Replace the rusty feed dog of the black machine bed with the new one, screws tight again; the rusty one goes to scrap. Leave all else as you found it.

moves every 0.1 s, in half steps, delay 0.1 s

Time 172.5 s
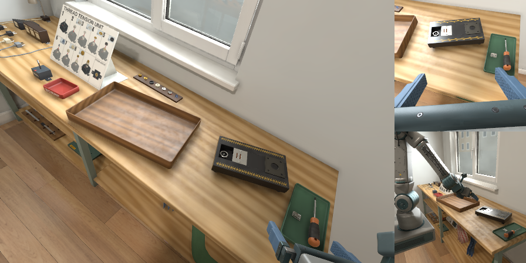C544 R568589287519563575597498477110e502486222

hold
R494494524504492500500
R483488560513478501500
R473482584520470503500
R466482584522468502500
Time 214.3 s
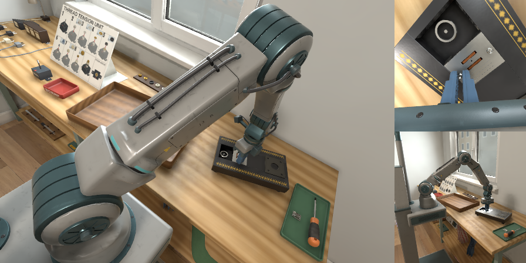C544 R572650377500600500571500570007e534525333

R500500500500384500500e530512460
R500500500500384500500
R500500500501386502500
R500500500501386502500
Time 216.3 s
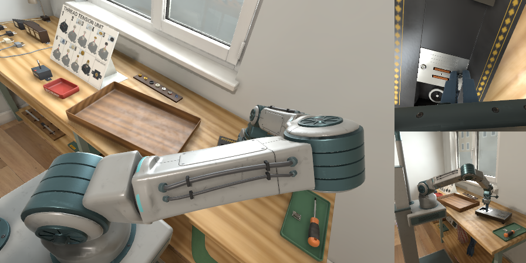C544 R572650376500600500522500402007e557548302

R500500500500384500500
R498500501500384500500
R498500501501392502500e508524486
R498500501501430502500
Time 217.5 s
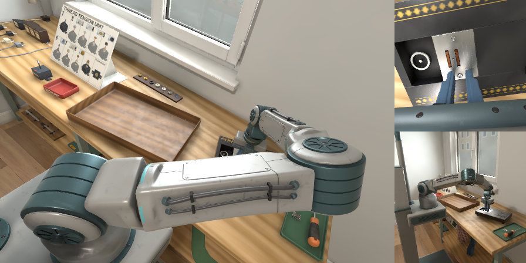C544 R572650376500600500595500469016e560555297

R500500500500544500500
R500500500500584500500e496486506
R498498501500606500500
R498500501500610500500
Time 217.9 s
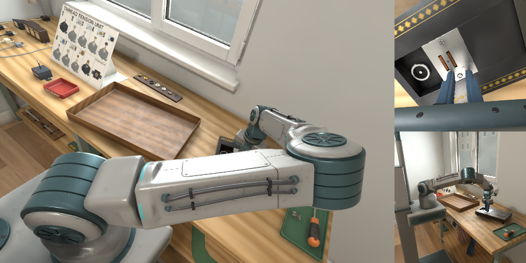C544 R572651376500600500576500435016e559553298

R500498500500610500500e491476514
R500500500500610500500
R500500500500610500500e491478514
R500500500500610500500
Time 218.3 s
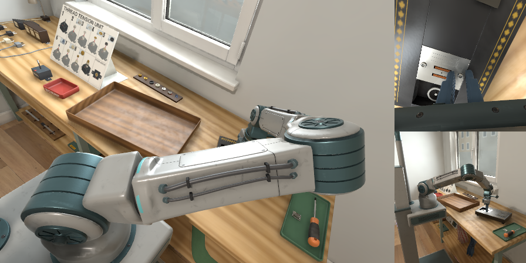C544 R572650376500600500517500401016e557548301

R500500500500610500500
R500498500500610500500e486474520
R500498500500610500500
R500500500500610500500
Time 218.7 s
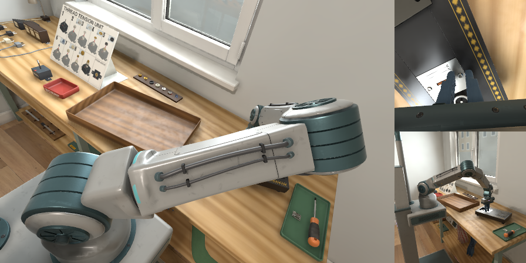C544 R572650377500600501442500419016e555543305

R500500500498610501500e484476526
R500500500498610501500
R500500500500610500500
R500498500500610500500e480476527
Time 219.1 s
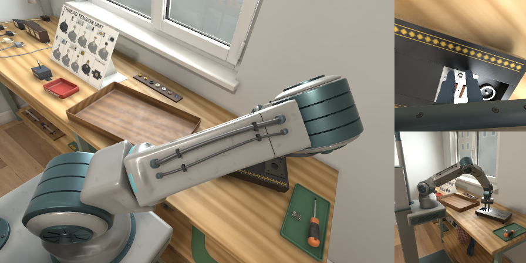C544 R572651376500600500400500494016e551538310

R500498500500610500500
R502500499500610500500
R498500501500610500500e477480530
R498500501500610500500
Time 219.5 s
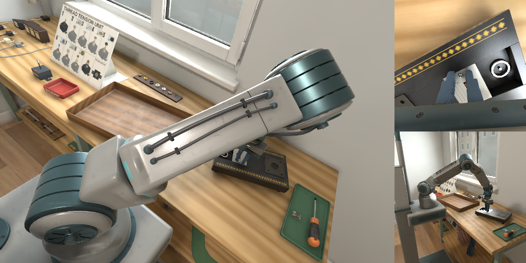C544 R572650377500600500425500566016e547532316

R500500500500610500500
R500498500500610500500
R500498500500610500500e477486530
R500500500500610500500
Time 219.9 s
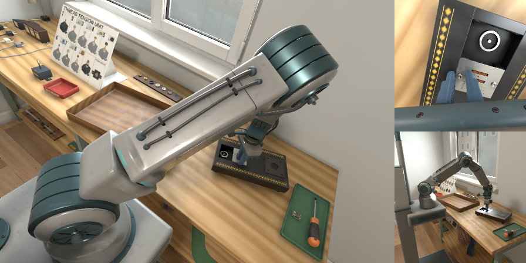C544 R572650377500600501495499600016e542528323

R501500497500610500500
R500500500500610500500
R500500500500610500500e477492530
R500500500500610500500
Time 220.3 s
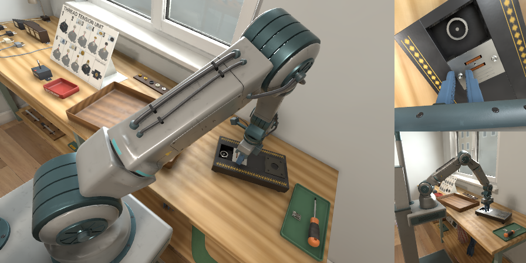C544 R572650377500600501560499580016e536526330

R500500500500608500500
R498500501500608500500
R500500500500610500500e476498531
R502498499500604500500
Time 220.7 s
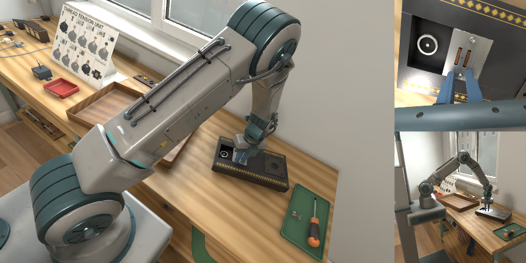C544 R572650377500600501600500504016e531525337

R500498500500566500500
R500500500
hold
hold
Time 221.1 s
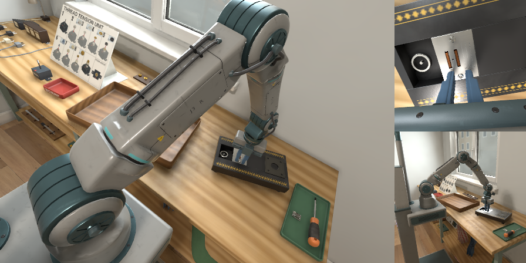C544 R572650377500600501594500466016e528524341

R500500500500500500484
hold
hold
hold
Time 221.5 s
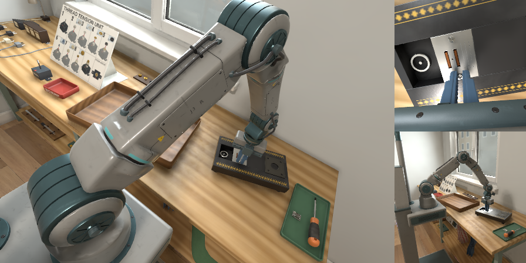C544 R572650377500600501594500466007e528525341

R501500497500492500500
R501500497500456500500
R501500497500416500500
R499500498500394500500e526502468
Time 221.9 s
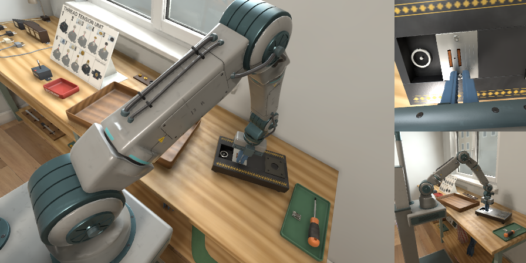C544 R572650377500600501599500485007e529525340

R500500500500390500500
R500500500500390500500e529506463
R500500500500390500500
R501500497500390500500
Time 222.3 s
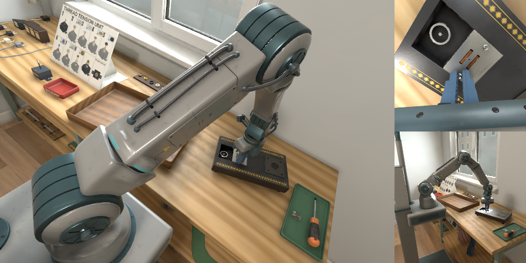C544 R572650377500600501580499559007e534525333

R502500499500390500500
R502500499500390500500e529512463
R502500499500390500500
R502500499500390500500
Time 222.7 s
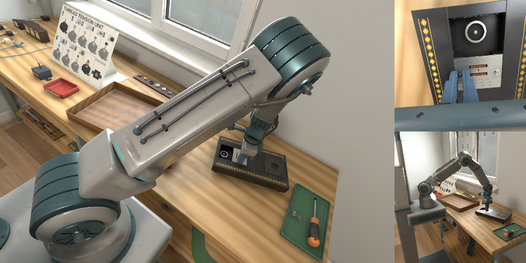C544 R572650377500600500514500599007e539527326

R502500499500390500500e526518466
R502500499500390500500
R500500500500390500500
R500500500500390500500e524522467
